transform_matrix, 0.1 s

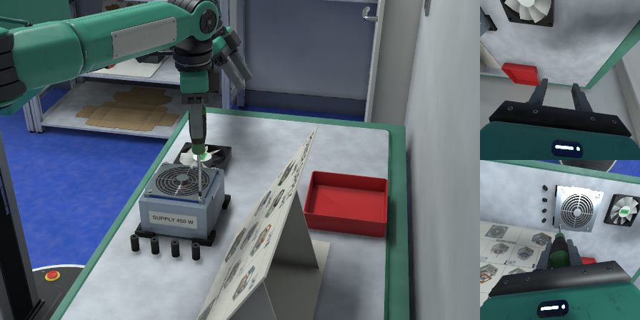R 557 -184 262, 1 0 -100, -30 95 0, 29. L 564 182 202, 57 -5 -82, 8 100 0, 50. Base. Camera 859 -1146 795, -19 84 -52, 98 22 0
right matrix: -0.953 -0.302 0.009 0.557 -0.302 0.953 0.000 -0.184 -0.009 -0.003 -1.000 0.262; gripper: 0.029
left matrix: -0.819 0.078 0.569 0.564 0.062 0.997 -0.048 0.182 -0.571 -0.004 -0.821 0.202; gripper: 0.050
base: 0.000 0.000 0.000

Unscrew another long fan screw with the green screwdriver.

right matrix: -0.994 -0.106 0.003 0.557 -0.106 0.994 0.006 -0.184 -0.004 0.005 -1.000 0.266; gripper: 0.000
left matrix: -0.819 0.078 0.569 0.564 0.062 0.997 -0.048 0.182 -0.571 -0.005 -0.821 0.202
